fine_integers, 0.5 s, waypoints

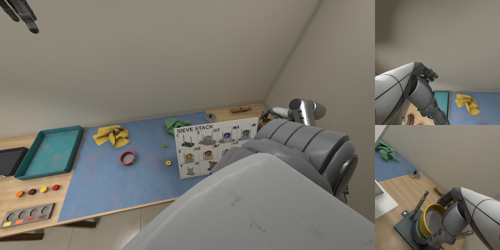R 157 -762 133, 2 7 -100, 94 -33 0, 75, tips 11 4 134, 25 94 135, 7 96 135, -11 91 131. L 692 -61 670, 0 0 -100, -100 0 0, 104, tips 9 10 133, 25 -112 135, 6 -113 135, -11 -113 131. Base. Head -43 52. Camera 109 -56 783, 45 -43 -79, -69 -73 0
15656,-76156,13253,-25285,-17895,-894,7465,1102,444,13406,2543,9443,13523,701,9614,13531,-1120,9097,13142,69176,-6115,66993,22217,-22208,-49,10370,877,991,13309,2488,-11243,13485,650,-11258,13531,-1133,-11320,13130,0,0,0,-7577,9002

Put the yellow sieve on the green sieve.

15532,-76251,11847,-25276,-17895,-892,6858,1101,638,13406,2482,9347,13524,701,9566,13534,-1119,9063,13140,69176,-6097,66986,22216,-22213,-30,10370,877,991,13309,2488,-11243,13485,650,-11258,13531,-1133,-11320,13130,8,12,4,-7573,9003
